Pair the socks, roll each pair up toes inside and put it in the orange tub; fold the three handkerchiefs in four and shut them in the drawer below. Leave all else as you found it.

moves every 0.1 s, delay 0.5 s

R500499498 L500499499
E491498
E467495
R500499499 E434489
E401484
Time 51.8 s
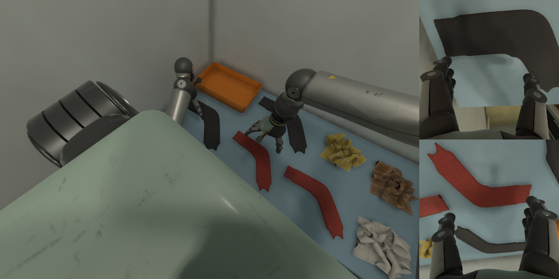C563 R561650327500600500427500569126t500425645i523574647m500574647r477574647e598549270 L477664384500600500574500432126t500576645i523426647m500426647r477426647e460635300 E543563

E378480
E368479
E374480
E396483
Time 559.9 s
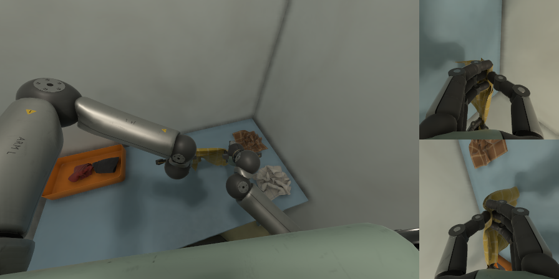C552 R527650351491573568508568428000t500494643i523504645m500512647r477505645e575639254 L474645346492572569491430571000t500506642i523496644m500488647r477495645e422553315 E493552

hold
hold
Rt500508497
hold
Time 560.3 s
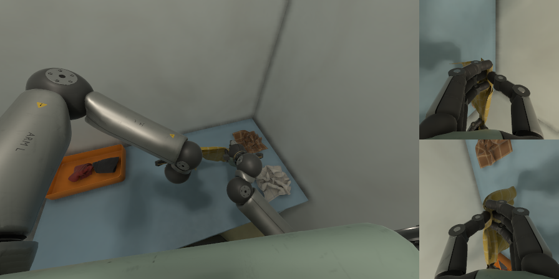C552 R527647351490569571508572431000t500494643i523503644m500512647r477504645e572640249 L474643346491568573492427568000t500506642i523496644m500488647r477495645e429549316 E493552

R499500499 L499499498
R498500498r500498499
Rt500508496i500498499
hold
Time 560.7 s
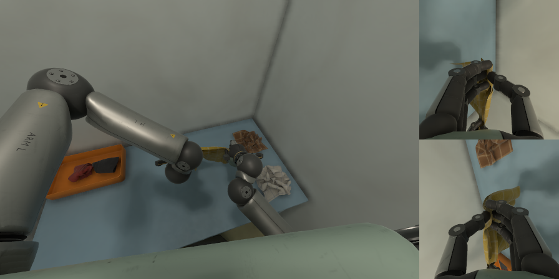C552 R527647350490569572507572431000t500494643i523503645m500512647r477504645e573640248 L474643346491568573492427568000t500506642i523496644m500488647r477495645e430549316 E493552

R500499499
Ri500499500
hold
hold
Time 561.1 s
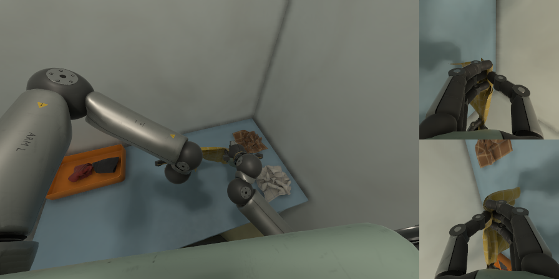C552 R527648350490569571508572431000t500495643i523503645m500512647r477504645e573640247 L474643345491568572492427568000t500506642i523496644m500488647r477495645e430549316 E493552

hold
hold
L500500498
hold
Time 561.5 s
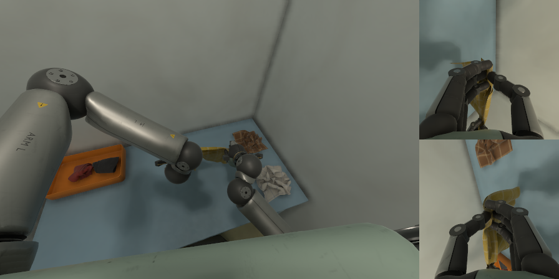C552 R527648350490569572507572431000t500495643i523502644m500512647r477504645e573640247 L474643345491568572492427568000t500506642i523496644m500488647r477495645e430549316 E493552

hold
R501499499 L499499499e499495499
L498499498e502493500
R501498499 Le504492500
R502498499 L498499498e504491500
